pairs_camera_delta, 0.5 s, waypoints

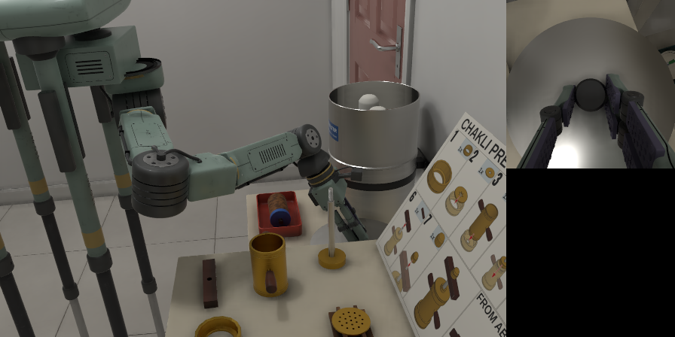R 236 140 1164, 55 80 25, -26 45 -85, 32. Base. Camera 744, -8 -89 -45

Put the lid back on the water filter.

position x=-34 y=-182 z=-88 rotation rx=-0.3 ry=-3.8 rz=-1.7 grip=-31 | base forward=+0 left=+0 turn_left=+0.0
